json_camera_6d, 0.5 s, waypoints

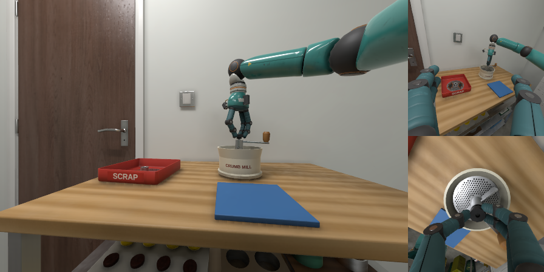R 126 -8 500, 1 100 1, 82 -1 57, 19, tips 0 -17 144, 12 18 146, -12 20 146. L -308 -178 145, 59 7 81, 81 -8 -58, 126, tips 0 75 145, 12 -74 147, -12 -74 147. Base. Head -25 0. Camera 141, 0 -100 0
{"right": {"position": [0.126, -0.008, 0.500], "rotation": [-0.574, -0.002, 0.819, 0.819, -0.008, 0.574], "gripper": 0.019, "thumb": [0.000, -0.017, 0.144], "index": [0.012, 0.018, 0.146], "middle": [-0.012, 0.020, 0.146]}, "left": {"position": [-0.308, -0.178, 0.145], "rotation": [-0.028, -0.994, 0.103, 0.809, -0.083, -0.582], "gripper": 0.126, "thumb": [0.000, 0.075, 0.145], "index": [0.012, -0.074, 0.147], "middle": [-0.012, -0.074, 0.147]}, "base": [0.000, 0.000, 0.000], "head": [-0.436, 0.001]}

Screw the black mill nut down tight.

{"right": {"position": [0.126, -0.008, 0.500], "rotation": [0.415, -0.004, 0.910, 0.910, 0.001, -0.415], "gripper": 0.005, "thumb": [0.000, 0.004, 0.134], "index": [0.012, 0.001, 0.139], "middle": [-0.012, -0.001, 0.137]}, "left": {"position": [-0.307, -0.178, 0.144], "rotation": [-0.028, -0.994, 0.103, 0.809, -0.083, -0.582], "gripper": 0.126, "thumb": [0.000, 0.075, 0.145], "index": [0.012, -0.074, 0.147], "middle": [-0.012, -0.074, 0.147]}, "base": [0.000, 0.000, 0.000], "head": [-0.436, 0.000]}
